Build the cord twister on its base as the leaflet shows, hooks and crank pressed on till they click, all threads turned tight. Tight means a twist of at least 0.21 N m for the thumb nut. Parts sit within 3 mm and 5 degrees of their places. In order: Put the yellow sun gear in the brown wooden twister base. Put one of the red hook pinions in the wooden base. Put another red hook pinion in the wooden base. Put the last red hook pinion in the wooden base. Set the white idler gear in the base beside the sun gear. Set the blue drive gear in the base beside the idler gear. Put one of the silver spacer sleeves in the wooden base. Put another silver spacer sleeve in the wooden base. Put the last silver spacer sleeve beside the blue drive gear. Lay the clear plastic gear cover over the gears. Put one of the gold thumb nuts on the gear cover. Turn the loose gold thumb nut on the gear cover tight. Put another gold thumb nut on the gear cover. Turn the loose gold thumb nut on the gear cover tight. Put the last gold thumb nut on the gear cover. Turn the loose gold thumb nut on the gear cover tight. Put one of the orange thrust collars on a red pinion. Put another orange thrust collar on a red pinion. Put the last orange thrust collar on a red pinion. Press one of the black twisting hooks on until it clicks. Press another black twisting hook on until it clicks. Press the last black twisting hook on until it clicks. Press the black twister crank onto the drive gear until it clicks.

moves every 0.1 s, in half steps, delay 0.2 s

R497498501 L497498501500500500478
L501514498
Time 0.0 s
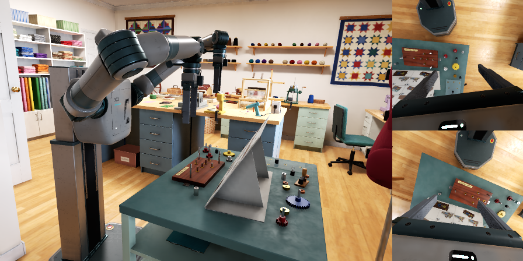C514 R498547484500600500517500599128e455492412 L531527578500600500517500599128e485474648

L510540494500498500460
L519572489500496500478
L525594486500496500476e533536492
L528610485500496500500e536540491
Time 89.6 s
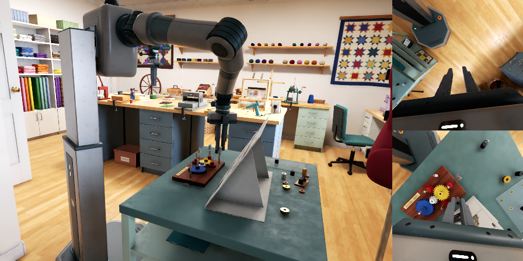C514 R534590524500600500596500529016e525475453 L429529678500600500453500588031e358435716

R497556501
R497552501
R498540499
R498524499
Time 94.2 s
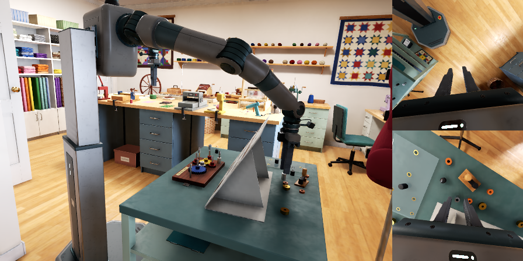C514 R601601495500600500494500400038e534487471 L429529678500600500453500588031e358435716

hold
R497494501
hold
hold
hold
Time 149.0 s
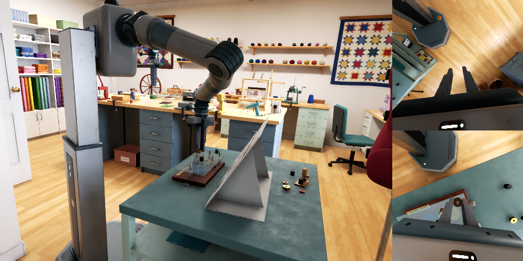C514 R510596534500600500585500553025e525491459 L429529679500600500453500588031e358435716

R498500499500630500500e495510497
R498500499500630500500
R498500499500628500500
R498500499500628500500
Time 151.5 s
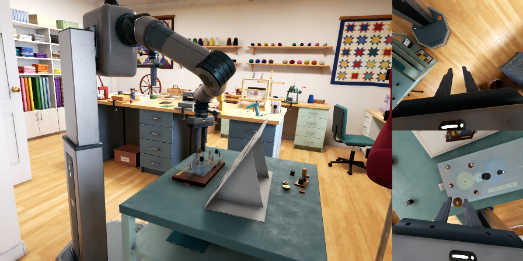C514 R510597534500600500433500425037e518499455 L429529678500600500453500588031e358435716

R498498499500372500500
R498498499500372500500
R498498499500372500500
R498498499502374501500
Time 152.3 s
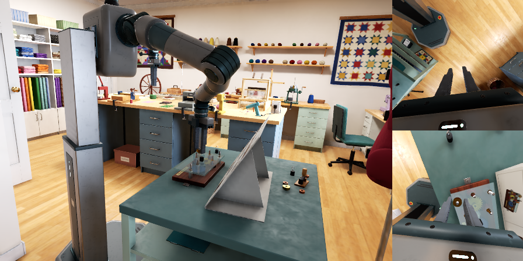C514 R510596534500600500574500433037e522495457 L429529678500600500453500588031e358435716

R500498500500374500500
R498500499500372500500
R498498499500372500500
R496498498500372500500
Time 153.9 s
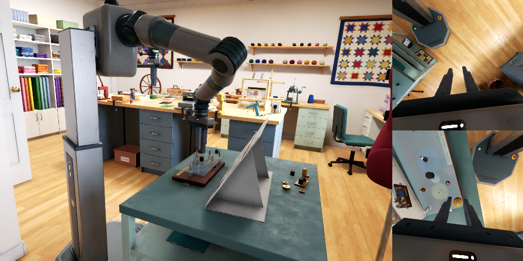C514 R510596534500600500425500567037e528487462 L429529678500600500453500588031e358435716

R498498499
R498498499500498500463
hold
hold
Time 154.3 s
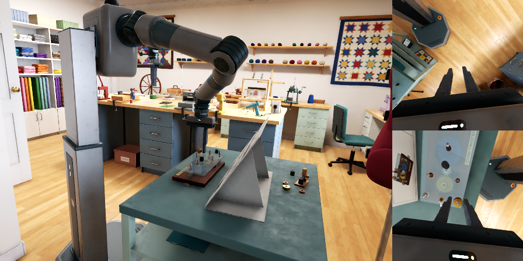C514 R510596534500600500406500535037e529487462 L429529678500600500453500588031e358435716

hold
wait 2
R498500499500544500500
R498500499500588500500
R498500499500618500500
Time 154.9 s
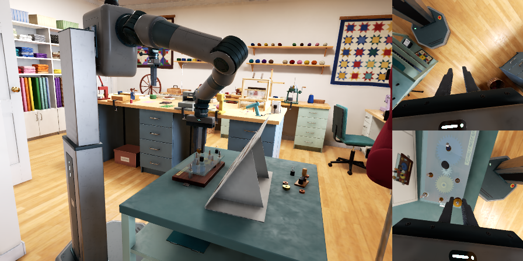C514 R510596534500600500406500535025e529487462 L429529679500600500453500588031e358435716

R498500499500624500500
R498500499500624500500e495510497
R498500499500626500500
R498500499500626500500
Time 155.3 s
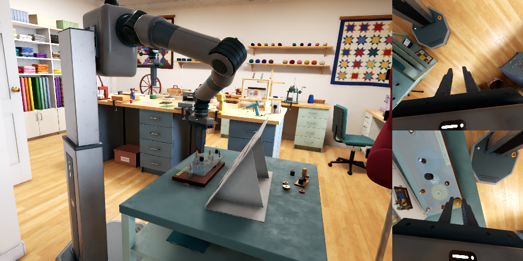C514 R510596534500600500443500582025e527488461 L429529678500600500453500588031e358435716

R498500499500626500500
R498500499500626500500
R499500497500626500500e495508497
R499500497500626500500
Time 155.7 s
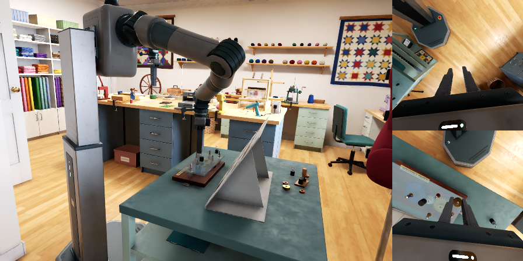C514 R510596534500600500516500599025e526490460 L429529679500600500453500588031e358435715

R499500497500626500500
R499500497500626500500
R499500497500626500500
R499500497500626500500
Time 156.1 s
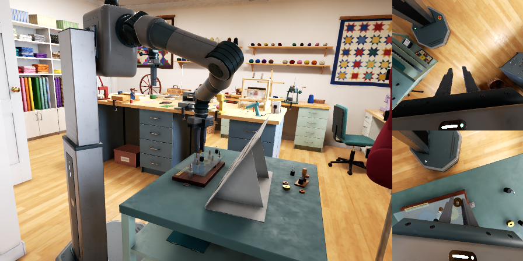C514 R510597534500600500581500559025e525491459 L429529679500600500453500588031e358435715

R499500497500626500500e496508500
R499500497500626500500
R498500499500626500500
R498500499500626500500
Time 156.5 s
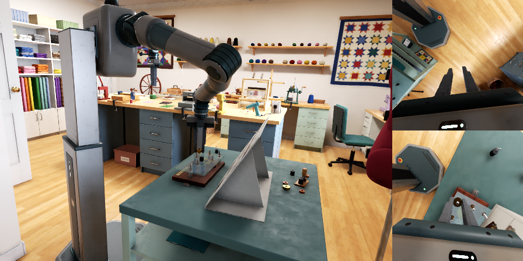C514 R510597534500600500599500486025e523493458 L429529679500600500453500588031e358435715

R498500499500626500500
R498500499500626500500
R498500499500626500500
R498500499500626500500e495510497
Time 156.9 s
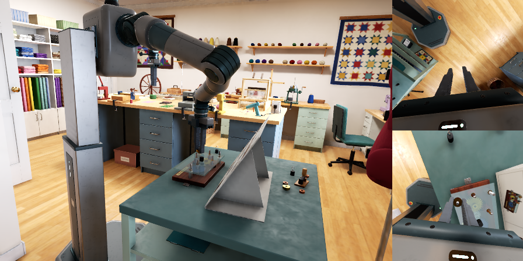C514 R510597534500600500561500420025e522495457 L429529679500600500453500588031e358435716

R498500499500626500500
R498500499500626500500
R498500499500626500500
R498500499500624500500
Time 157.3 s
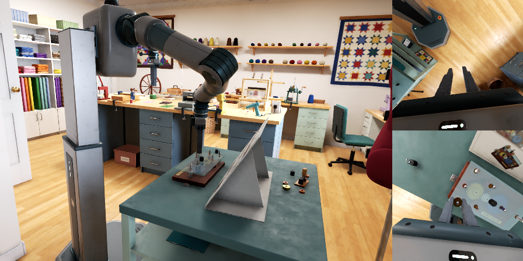C514 R510597534500600500487500401025e520497456 L429529678500600500453500588031e358435715

R498500499500618500500
R498500499500582500500
R498500499500542500512
hold
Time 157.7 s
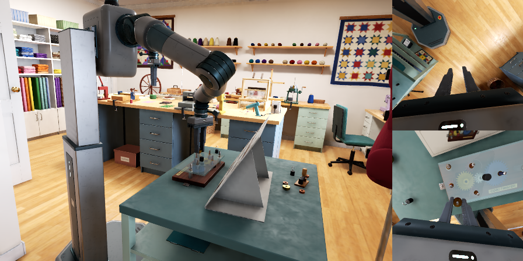C514 R510597534500600500422500437025e518500455 L429529678500600500453500588031e358435715

hold
hold
R498498499500492500500
R498498499500456500500e509490504
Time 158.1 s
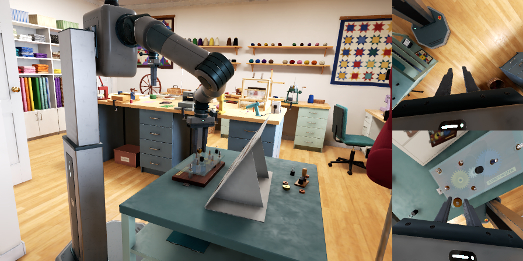C514 R510597534500600500412500452037e517500454 L429529679500600500453500588031e358435715

R498498499500416500500
R498498499500386500500
R498498499500376500500
R498498499500372500500
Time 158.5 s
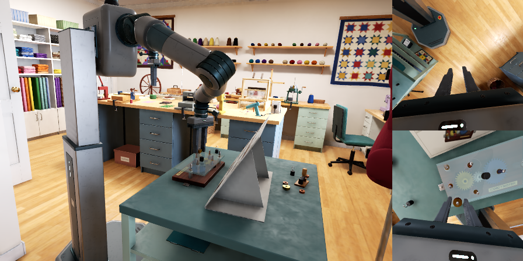C514 R510597534500600500432500427037e518499455 L429529678500600500453500588031e358435716

R498498499500372500500
R498498499500372500500e515486510
R498498499500372500500
R498498499502372501500
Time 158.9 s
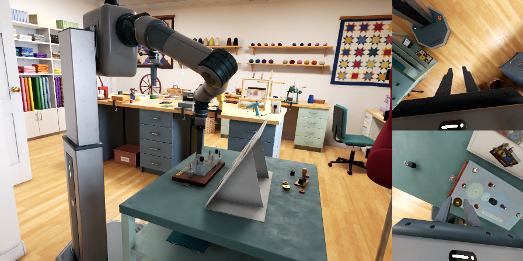C514 R510597534500600499503499400037e520497456 L429529678500600500453500588031e358435716

R498498499502374501500
R498498499500374500500
R498498499500374500500
R498498499500372500500
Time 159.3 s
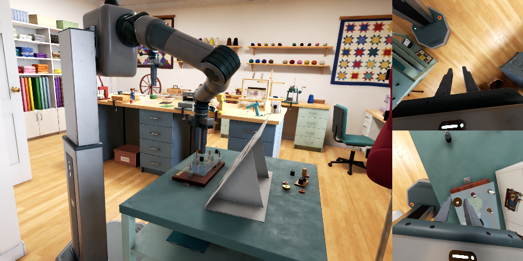C514 R510597534500600500573500431037e522495457 L429529679500600500453500588031e358435716

R498498499500372500500e513488511
R498498499500372500500
R498498499500372500500
R498500499500372500500
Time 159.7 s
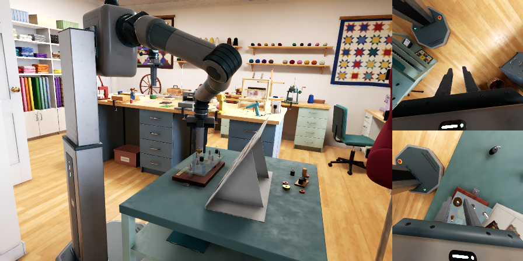C514 R510597534500600500600500503037e523493458 L429529678500600500453500588031e358435716

R498500499500374500500
R498498499500374500500
R498498499500374500500
R498498499500372500500e512488513
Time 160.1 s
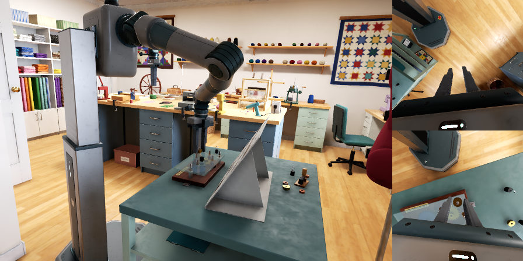C514 R510597534500600500569500573037e525491459 L429529678500600500453500588031e358435715

R498498499500372500500
R498498499500372500500
R498498499500372500500
R498498499500372500500
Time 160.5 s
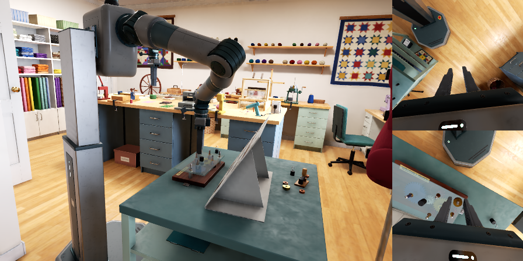C514 R510597534500600500497500600037e526489460 L429529678500600500453500588031e358435716

R498498499500372500500
R498498499498374499500e514490516
R498498499498380499500
R498498499500416500500
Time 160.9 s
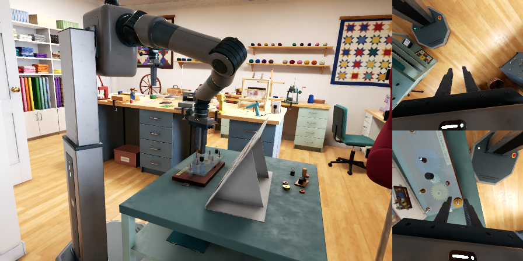C514 R510597534500600500427499568037e528488461 L429529678500600500453500588031e358435716

R498498499500458500500
hold
R498498499500498500463
hold
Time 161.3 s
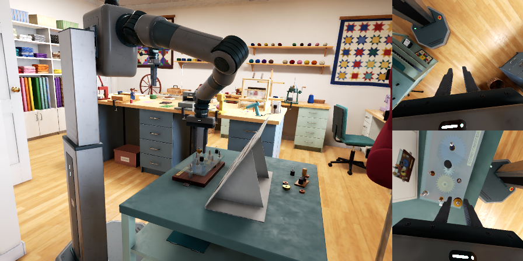C514 R510597534500600500404500528037e529486463 L429529679500600500453500588031e358435716

hold
hold
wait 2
R500500500500544500500
R500500500500590500500
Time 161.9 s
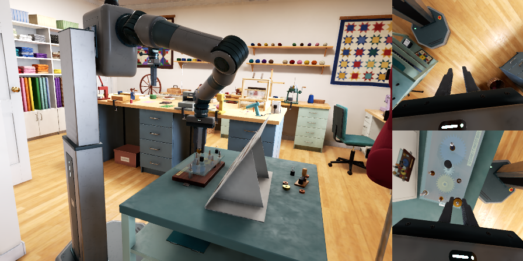C514 R510597534500600500404500528025e529486463 L429529679500600500453500588031e358435716

R500500500500622500500
R500500500500628500500
R500500500500630500500
R500500500500630500500
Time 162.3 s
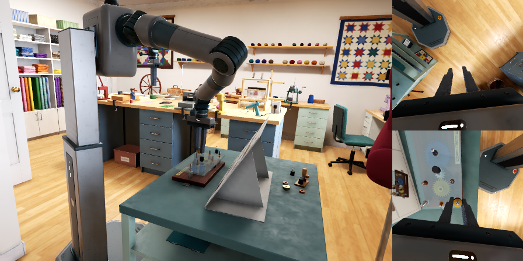C514 R510597534499600500424500565025e528487462 L429529678500600500453500588031e358435716

R500500500498632499500e497508496
R501500498498632499500
R501500498498632499500
R501500498500632500500
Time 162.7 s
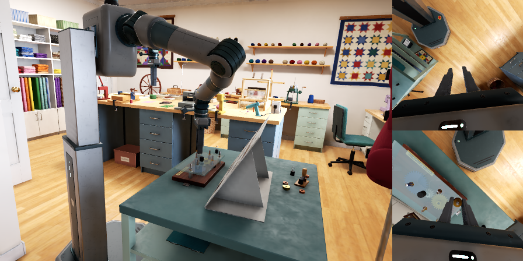C514 R510597534500600500492500600025e527489460 L429529678500600500453500588031e358435716

R501500498500630500500
R501500498500630500500
R501500498500630500500
R499500497500632500500e495508497
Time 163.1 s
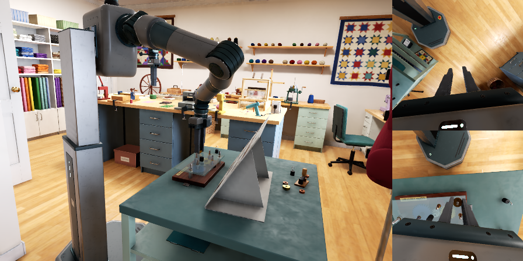C514 R510597534500600500566500575025e525491459 L429529679500600500453500588031e358435716

R499500497500632500500
R499500497500630500500
R499500497500630500500
R499500497500630500500
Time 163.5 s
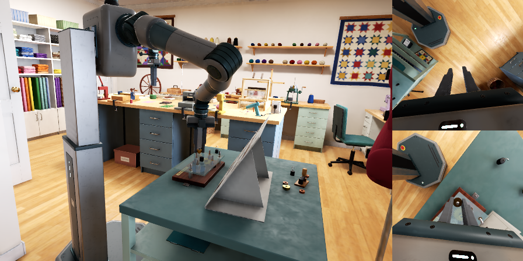C514 R510597534500600500600500505025e524493458 L429529679500600500453500588031e358435716

R499500497500630500500
R499500497500630500500e495510497
R499500497500630500500
R498500499500630500500
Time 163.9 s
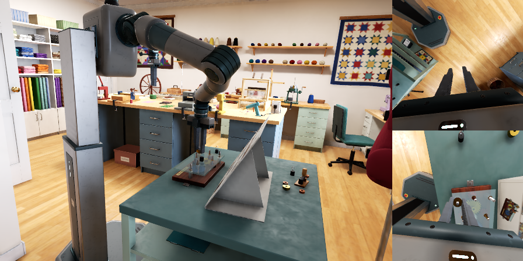C514 R510597534500600500573500432025e522495457 L429529679500600500453500588031e358435716

R498500499500628500500
R498500499500628500500
R498500499500630500500
R498500499500630500500e491512496
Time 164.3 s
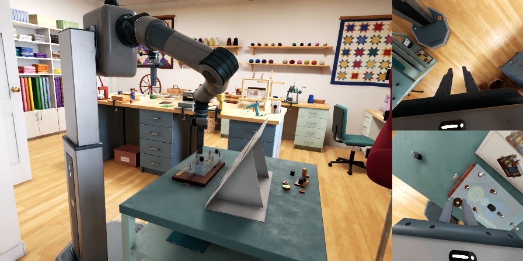C514 R510597534500600500502500400025e520497456 L429529679500600500453500588031e358435715

R498500499500630500500
R498500499500622500500
R498500499500586500500
R498500499500542500512
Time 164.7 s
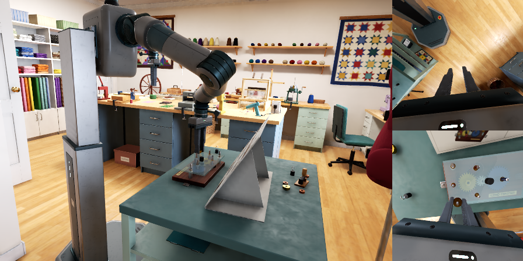C514 R510597534500600500430500429025e518499455 L429529678500600500453500588031e358435715

hold
R498500499500502500500
R497498501
R497498501500492500500
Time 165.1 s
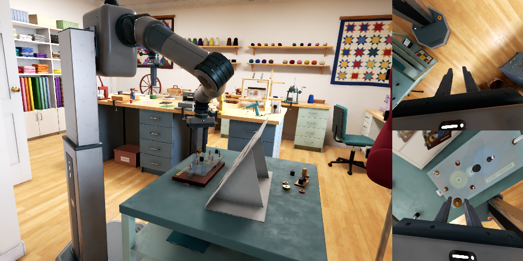C514 R510597534500600500409500459037e517500454 L429529678500600500453500588031e358435716

R497498501500456500500
R498498499500414500500
R498498499500386500500e514484507
R498498499500376500500
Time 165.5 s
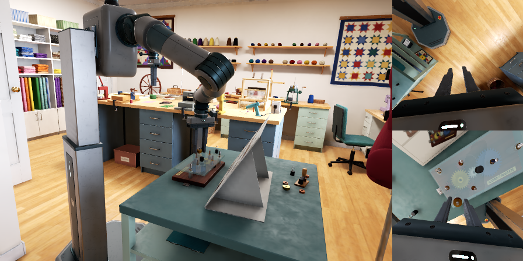C514 R510597534500600500415500447037e517501455 L429529678500600500453500588031e358435716

R498498499500374500500
R498498499502372501500
R498498499502372501500
R499498497500372500500
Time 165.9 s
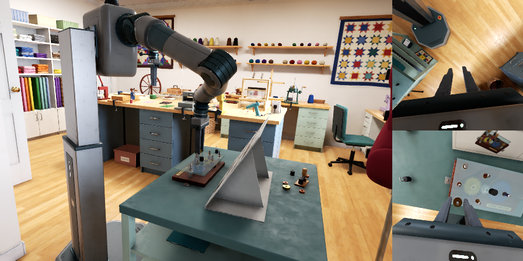C514 R510597534500600500475500403037e519498456 L429529679500600500453500588031e358435716

R498498499500374500500
R498498499500374500500e513488509
R498498499500372500500
R498498499500372500500
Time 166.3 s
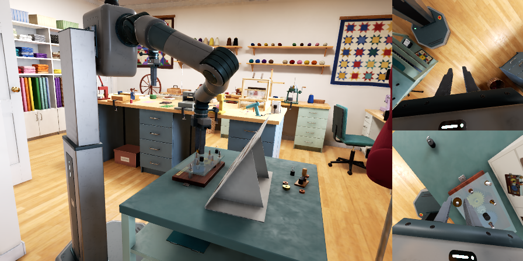C514 R510597534500600500551500414037e521496456 L429529678500600500453500588031e358435716

R498498499500372500500
R498500499500372500500
R498498499500372500500e513488511
R498498499500374500500
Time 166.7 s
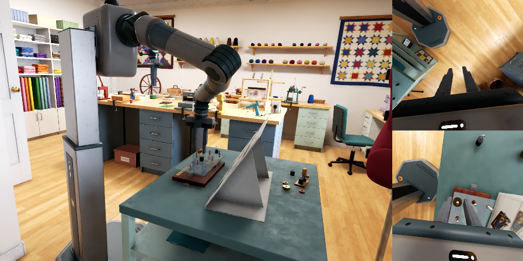C514 R510597534500600500597500475037e523494458 L429529679500600500453500588031e358435716

R498498499500374500500
R498498499500374500500
R498498499500372500500
R498498499500380500500
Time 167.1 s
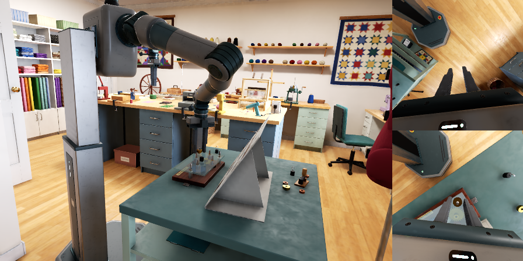C514 R510597534500600500586500551037e525492459 L429529679500600500453500588031e358435716

R498500499499416502500
R498500499500458500500
hold
R496498498500498500463
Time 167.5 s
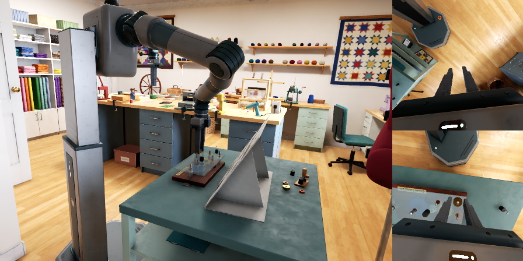C514 R510597534500600500539500592037e526491460 L429529678500600500453500588031e358435716

hold
hold
R498498499
hold
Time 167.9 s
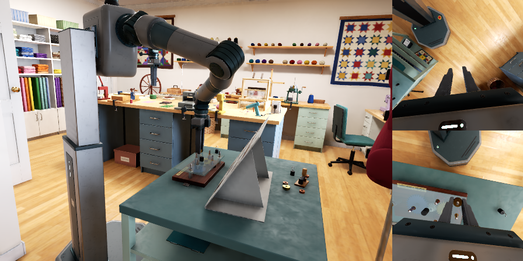C514 R510597534500600500536500593025e526491460 L429529679500600500453500588031e358435716

hold
R498498499500542500500
R498498499500586500500e499504502
R498498499500616500500
R498498499500624500500
R498498499500624500500
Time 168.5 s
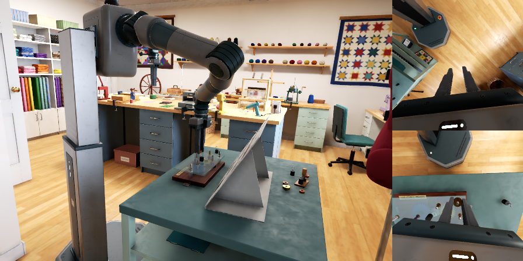C514 R510597534500600500563500578025e525491459 L429529678500600500453500588031e358435715

R498498499500626500500
R498498499500626500500
R498498499500626500500
R498498499500624500500e496506498
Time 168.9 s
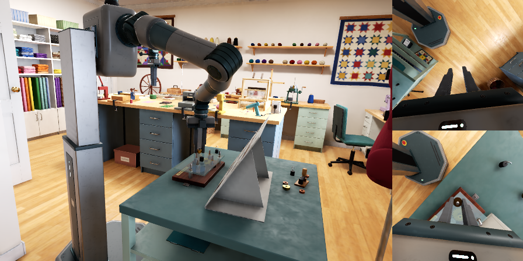C514 R510597534500600500599500512025e524493458 L429529678500600500453500588031e358435716

R498498499500624500500
R500498500500626500500
R500498500500626500500
R500498500500626500500
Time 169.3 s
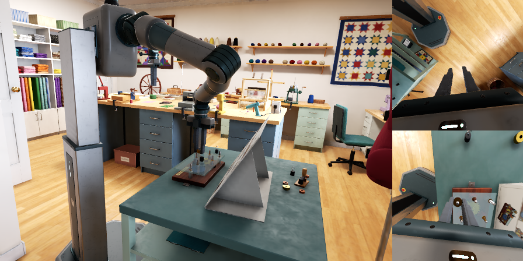C514 R510597534500600500580500440025e523494458 L429529679500600500453500588031e358435716

R500498500500626500500
R500498500500626500500
R501498498500620500500e493508496
R501498498500588500500
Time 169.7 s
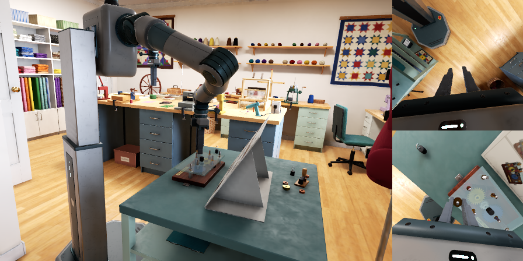C514 R510597534500600500515500401025e521497456 L429529678500600500453500588031e358435716

R501498498500554500500
hold
hold
hold
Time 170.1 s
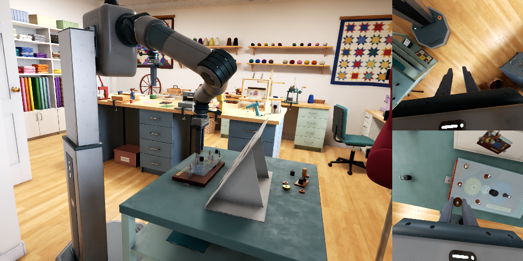C514 R510597534500600500466500406025e519498456 L429529679500600500453500588031e358435716

hold
R501498498500504500512
hold
R498498499
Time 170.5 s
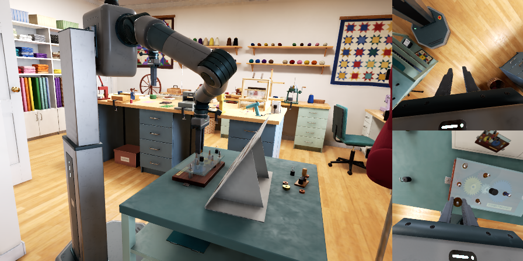C514 R510597534500600500465500406028e519498456 L429529679500600500453500588031e358435716

hold
hold
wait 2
R498470499
R502444501501498498500
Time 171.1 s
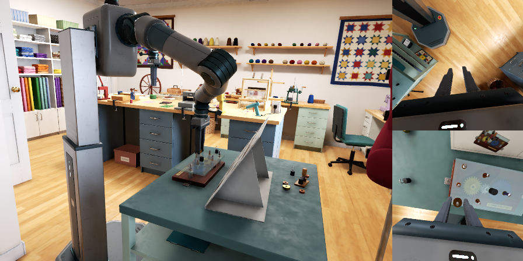C514 R510597534500600500463500407037e519498455 L429529678500600500453500588031e358435716

R515422505501492498500
R528424512500484500511
R552440521500474500500
R570464530500466500500
